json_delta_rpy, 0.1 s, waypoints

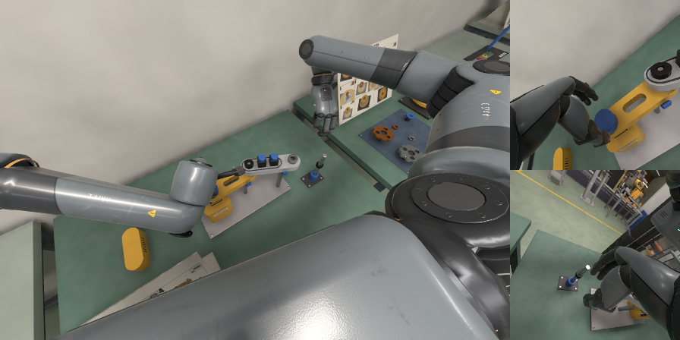R 477 -403 244, 0 0 -100, -98 20 0, 40, tips 17 18 123, 26 75 124, 6 75 124, -13 40 66. L 405 25 220, -1 -1 -100, -99 -17 1, 68, tips 17 -4 123, 27 -88 125, 6 -89 125, -13 -41 61. Base. Camera 115 -24 710, 49 -18 -85, -34 -94 0

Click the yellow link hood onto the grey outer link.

{"right": {"position": {"x": 0.0, "y": 0.2, "z": -0.1}, "rotation": {"roll": 0.0, "pitch": 0.0, "yaw": -0.7}, "grip": 0.41, "thumb": {"thumb_x": 0.1, "thumb_y": -0.1, "thumb_z": 0.0}, "index": {"index_x": 0.4, "index_y": 0.0, "index_z": 0.0}, "middle": {"middle_x": 0.0, "middle_y": 0.1, "middle_z": 0.0}, "ring": {"ring_x": -0.2, "ring_y": -0.3, "ring_z": -0.3}}, "left": {"position": {"x": 16.2, "y": 15.4, "z": 30.0}, "rotation": {"roll": 0.0, "pitch": 0.0, "yaw": -6.5}, "grip": 0.81, "thumb": {"thumb_x": 0.0, "thumb_y": 4.0, "thumb_z": 0.0}, "index": {"index_x": 0.2, "index_y": -5.6, "index_z": -0.2}, "middle": {"middle_x": 0.0, "middle_y": -5.8, "middle_z": -0.1}, "ring": {"ring_x": 0.0, "ring_y": 1.0, "ring_z": 5.0}}}
